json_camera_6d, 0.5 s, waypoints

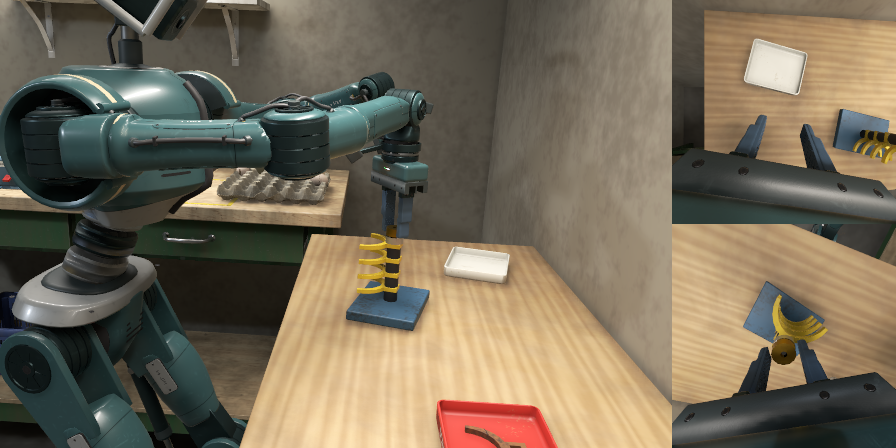R 105 6 1061, -4 96 27, -45 -26 85, 38. L 163 -95 1298, 37 92 12, -29 24 -93, 48. Base. Camera 441, 4 -96 -27
{"right": {"position": [0.105, 0.006, 1.061], "rotation": [-0.892, 0.091, -0.444, -0.451, -0.260, 0.854], "gripper": 0.038}, "left": {"position": [0.163, -0.095, 1.298], "rotation": [0.880, -0.309, -0.359, -0.294, 0.239, -0.926], "gripper": 0.048}, "base": [0.000, 0.000, 0.000]}

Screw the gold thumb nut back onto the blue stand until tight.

{"right": {"position": [0.105, 0.006, 1.061], "rotation": [-0.889, 0.092, -0.448, -0.455, -0.259, 0.852], "gripper": 0.000}, "left": {"position": [0.163, -0.095, 1.298], "rotation": [0.880, -0.309, -0.359, -0.294, 0.239, -0.926], "gripper": 0.048}, "base": [0.000, 0.000, 0.000]}
